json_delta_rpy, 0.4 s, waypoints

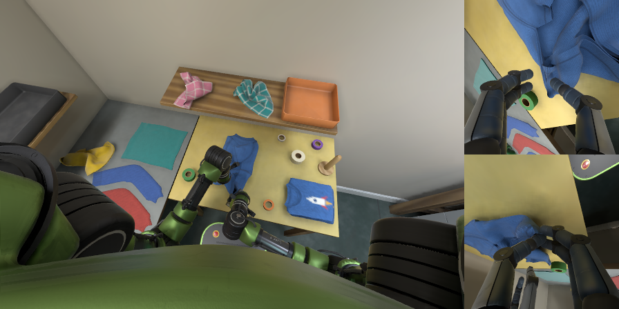R 293 26 50, 34 24 -91, -84 50 -19, 0, tips 0 -1 141, 12 6 145, -12 4 143. L 398 117 88, 40 27 -88, -72 -50 -48, 26, tips 0 22 145, 12 -21 146, -12 -21 146. Base. Camera 94 8 876, 45 6 -89, 13 -99 0

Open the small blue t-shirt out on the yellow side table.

{"right": {"position": {"x": 0.7, "y": 0.5, "z": 0.2}, "thumb": {"thumb_x": 0.0, "thumb_y": 11.5, "thumb_z": -6.3}, "index": {"index_x": 0.0, "index_y": -13.0, "index_z": -6.3}, "middle": {"middle_x": 0.0, "middle_y": -9.2, "middle_z": -4.6}}, "left": {"position": {"x": 4.9, "y": 3.6, "z": -11.8}, "rotation": {"roll": 0.8, "pitch": -0.6, "yaw": -2.3}, "grip": 0.20, "thumb": {"thumb_x": 0.0, "thumb_y": 0.1, "thumb_z": -0.1}, "index": {"index_x": 0.0, "index_y": 0.1, "index_z": 0.1}, "middle": {"middle_x": 0.0, "middle_y": -0.1, "middle_z": 0.1}}}
